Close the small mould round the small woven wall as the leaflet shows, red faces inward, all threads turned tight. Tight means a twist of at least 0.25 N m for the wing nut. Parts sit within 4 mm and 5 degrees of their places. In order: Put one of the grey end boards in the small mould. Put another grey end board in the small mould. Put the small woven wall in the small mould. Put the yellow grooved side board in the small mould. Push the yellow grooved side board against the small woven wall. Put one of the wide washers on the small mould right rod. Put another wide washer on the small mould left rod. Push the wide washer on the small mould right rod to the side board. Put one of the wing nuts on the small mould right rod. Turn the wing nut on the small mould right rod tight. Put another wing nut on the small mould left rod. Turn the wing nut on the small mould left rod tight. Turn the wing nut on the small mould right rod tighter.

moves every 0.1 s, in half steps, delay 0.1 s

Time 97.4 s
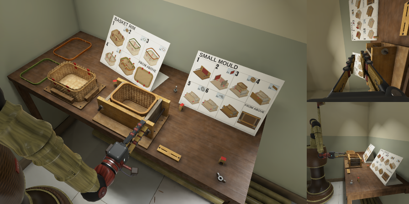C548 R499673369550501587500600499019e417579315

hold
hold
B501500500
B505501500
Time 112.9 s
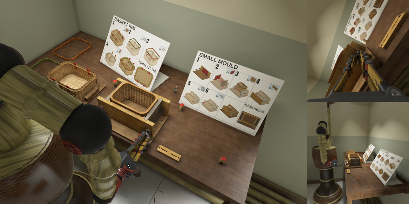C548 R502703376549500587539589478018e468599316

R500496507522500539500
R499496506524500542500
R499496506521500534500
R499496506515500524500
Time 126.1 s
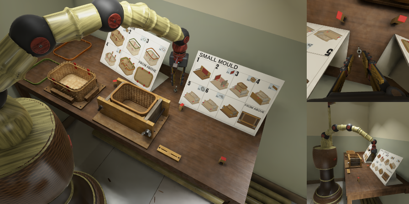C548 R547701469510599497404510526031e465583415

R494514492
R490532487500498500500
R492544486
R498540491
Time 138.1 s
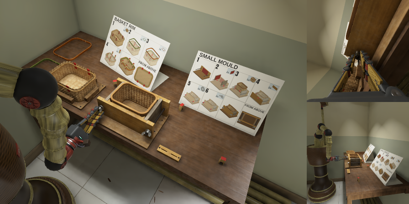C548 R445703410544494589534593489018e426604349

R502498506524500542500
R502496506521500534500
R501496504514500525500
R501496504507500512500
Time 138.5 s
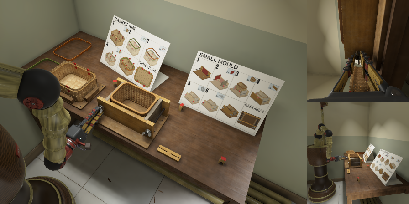C548 R445703410546492588507600505018e427606351

hold
hold
R502496506500500500510
hold
hold
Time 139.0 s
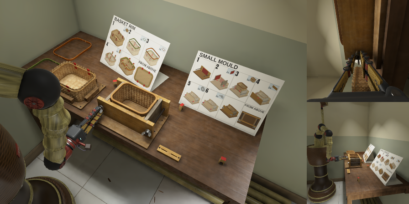C548 R445703410547493588503600507018e428606351

hold
hold
hold
hold
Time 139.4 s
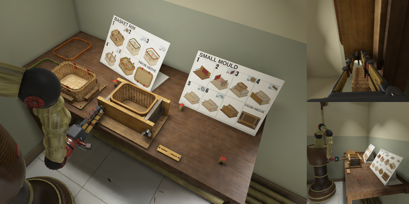C548 R445703410547493588503600507022e428605351

hold
R495496494
R488496484492504503500
R479494476488506507472
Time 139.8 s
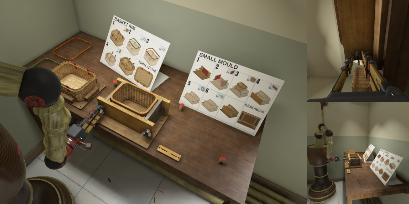C548 R445703410547493588504600507028e428605351

R478490471489504506500
R481490472
R490480483
R496468495
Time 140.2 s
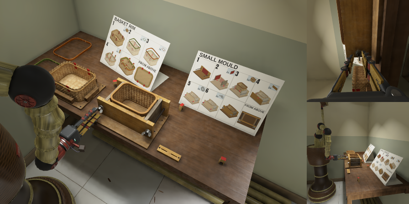C548 R441702405549500587500600499028e426600346

R504464512
R510470523
R513482528
R517494522
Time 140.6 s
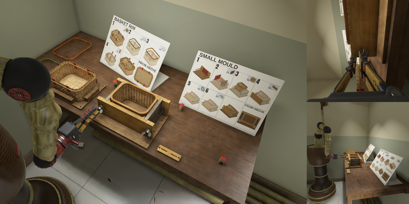C548 R442696406549500587500600499004e425593348

R533502498
R548506477
R541520474
R519538486
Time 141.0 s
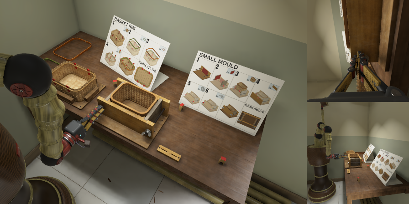C548 R449697407549500587500600500000e426593347

R497548500500502500500
R480550510e516558518
R463544520
R450530527
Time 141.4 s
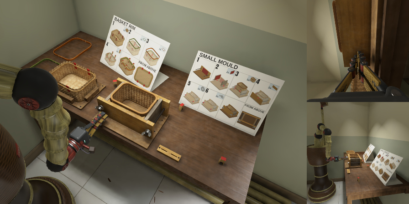C548 R451705406549499587501600500000e429603347

R443504530
R442484529
R452462526
R469446518
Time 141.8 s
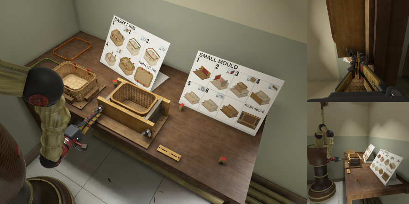C548 R440709412550500587500600500000e427607356

R488442507
R505448496
R530460483
R548478471
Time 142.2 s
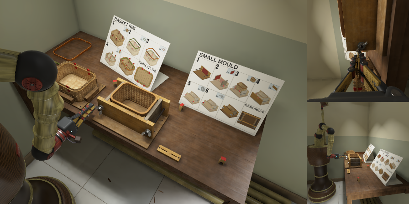C548 R436700414550501587500600499000e424596359

R564492462
R567502460
R550520470
R524536485
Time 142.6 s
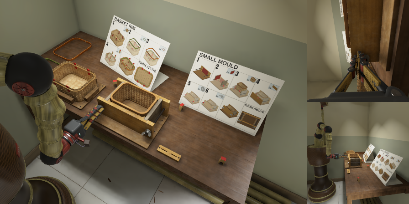C548 R449696407549500587500600500000e427593348

R500548500
R484552509
R466546518
R454530525
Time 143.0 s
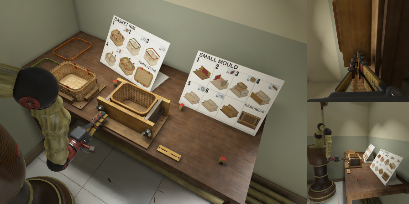C548 R451706406549500587500600500000e428603347

R444508529
R443488530
R449464526
R463448520
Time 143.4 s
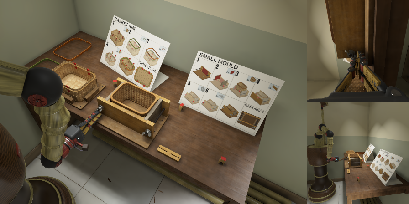C548 R441709412550500587500600500000e426607355

R484440509
R502446499
R524460485
R542474473
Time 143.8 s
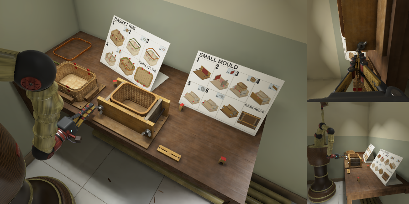C548 R437699415550501587500600499000e424597359

R562490463
R573498458e522498446
R558516467e526516461
R530532483
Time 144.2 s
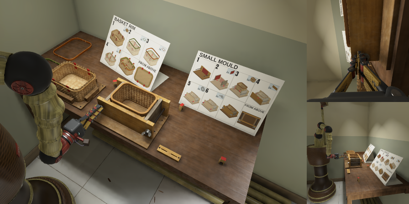C548 R448696408550500587500600500000e426593349

R503548498
R488550507
R468548517
R452536523
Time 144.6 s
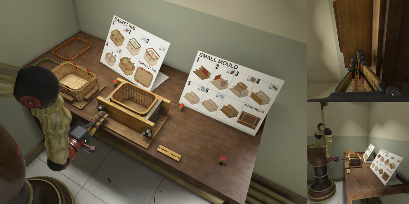C548 R451705406549500587501600500000e429602347

R444514529
R443492530
R449468528
R460450523
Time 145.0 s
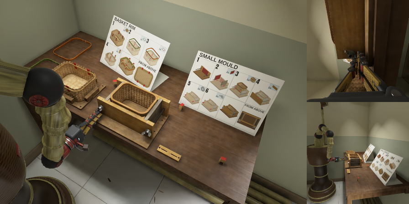C548 R441709412550500587500600500000e427607355

R480440510
R499444498
R525456486
R546472475
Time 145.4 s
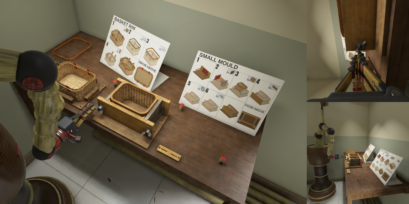C548 R436699415550501587500600499000e424597360

R562486463
R569498458
R555514466
R530530480
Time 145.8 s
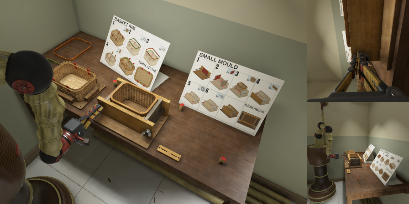C548 R448696409550500587500600500000e426592350

R508544494
R491552504
R472550516
R458540524
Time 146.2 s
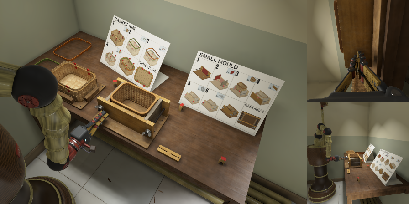C548 R452703406549500587501600500000e428601347

R444518529
R443500530
R463492520
hold
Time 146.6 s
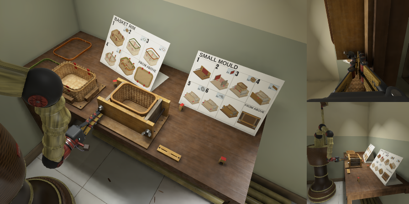C548 R442710412550500587500600500000e427608355

hold
hold
R499496498
R496496495
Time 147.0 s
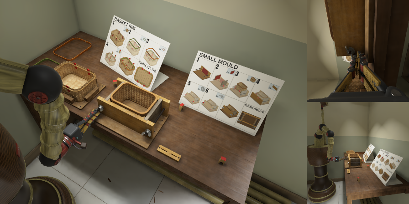C548 R441710413550500587500600500000e426608357

R488496484
R482494469498500497534
R488486464488500481500
R499478468481500464500
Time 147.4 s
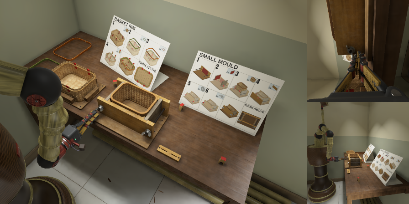C548 R439709410550500587501600499000e426608353

R507472480475498456500
R510472487475498456500
R510476493481500464500
R506484495488500477500
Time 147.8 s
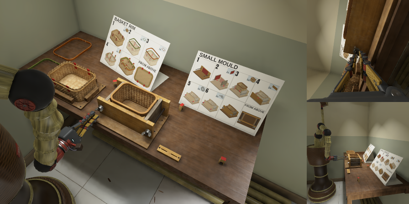C548 R440705405549500587530594483014e425602346

R502492499493500488500
R499496498
hold
hold
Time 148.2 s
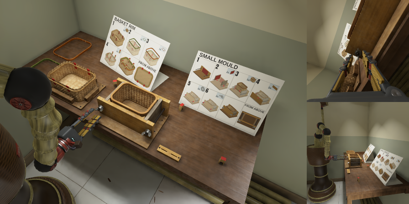C548 R441703404550500587540589477034e424600345

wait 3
R508496517502500503500
R515496534504500505500
R519496538
R516496531500500500466
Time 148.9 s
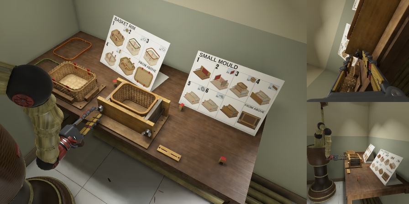C548 R442703406550500587539590478034e424600349

R508496517
hold
Re512500503
hold
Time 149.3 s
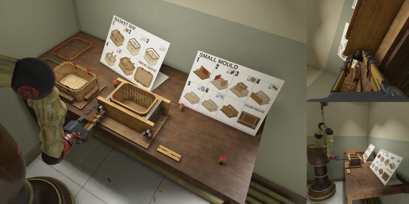C548 R445703412549500587538590479031e424600354

R500498500
hold
hold
R498496501504500505500
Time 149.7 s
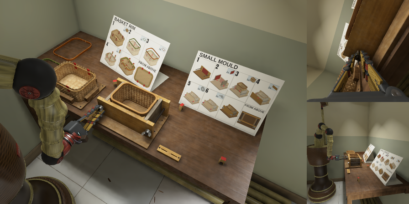C548 R445703412550500587538590478018e425600354

R498496501517500530500
R498496501533500558500
R500496500541500572500
R500496500544500575500
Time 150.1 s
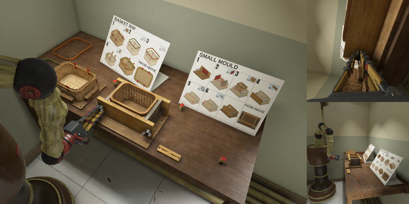C548 R445703412550500587518598490018e425600354

R500496500544500572500
R500496500544500572500
R498496501542500573500
R498496501542500573500
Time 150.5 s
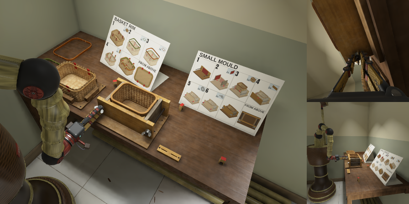C548 R445703412549500587470594517018e427600354

R498498501544500572500
R498498501544500572500
R498498501542500573500
R498498501542500573500
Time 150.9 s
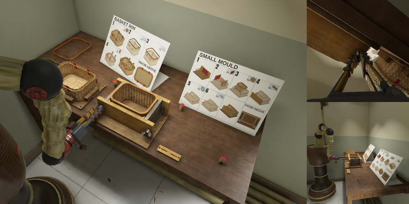C548 R445703412549500587424549543018e429601354

R498498501542502573500
R498498501542502573500
R497498500542500573500
R497498500542500573500
